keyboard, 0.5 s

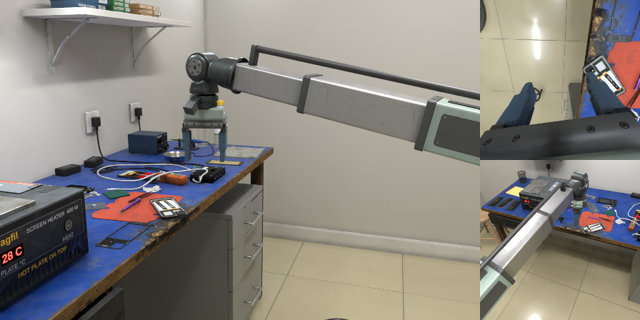R -87 254 1129, 0 100 0, -99 0 11, 77. Camera 437, 0 23 97, 100 0 0

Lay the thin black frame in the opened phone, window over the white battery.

> a107 f33 s36 e8
